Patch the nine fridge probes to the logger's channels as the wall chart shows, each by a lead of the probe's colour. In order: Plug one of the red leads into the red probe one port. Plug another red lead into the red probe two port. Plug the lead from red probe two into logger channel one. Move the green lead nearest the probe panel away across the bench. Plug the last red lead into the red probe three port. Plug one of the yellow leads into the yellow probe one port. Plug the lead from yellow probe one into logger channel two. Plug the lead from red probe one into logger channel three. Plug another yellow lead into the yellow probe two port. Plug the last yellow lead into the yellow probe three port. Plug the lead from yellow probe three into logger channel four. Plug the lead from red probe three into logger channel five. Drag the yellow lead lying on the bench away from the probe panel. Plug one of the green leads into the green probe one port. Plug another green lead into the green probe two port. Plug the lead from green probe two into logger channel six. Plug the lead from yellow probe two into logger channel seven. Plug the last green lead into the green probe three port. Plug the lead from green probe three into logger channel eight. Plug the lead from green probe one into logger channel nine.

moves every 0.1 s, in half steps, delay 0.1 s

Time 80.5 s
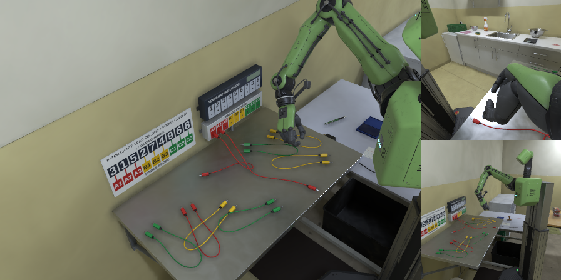C540 R563703485546583469448497415009t518530607i517565608m507544574r490540566e591606536

R503452501e499454498
R501450502e499452498
R503450501e499452498
R503454501e499454498
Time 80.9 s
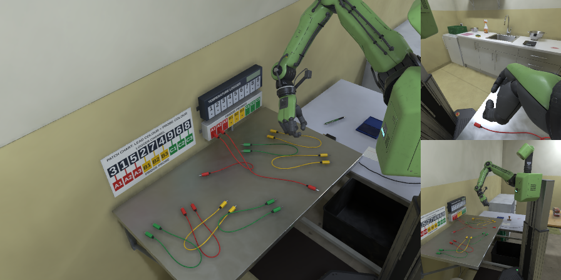C540 R562692485546583469448497415009t518530607i517565608m507544574r490540566e591595536

R503456501e497454499
R503458501e497456499
R503464501e497460499
R502474499e497470499
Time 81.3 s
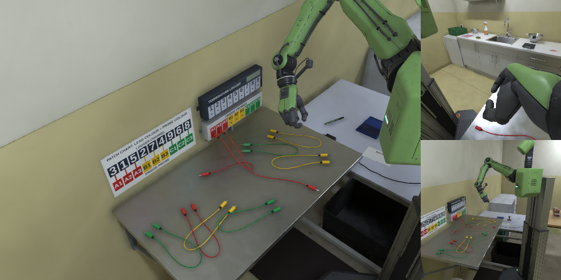C540 R563684485545584469447497415009t518530607i517565608m507544574r490540566e591586536

R500484500
hold
hold
hold
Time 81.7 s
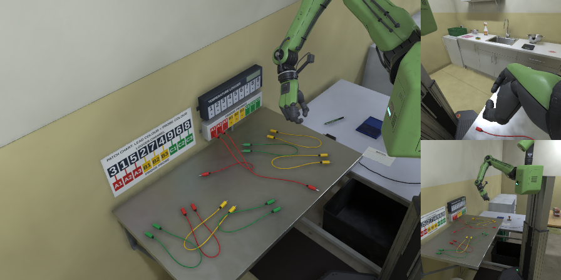C540 R563681485545584469447497415009t518530607i517565608m507544574r490540566e591584536

hold
B500500502
B500500511
B500500526
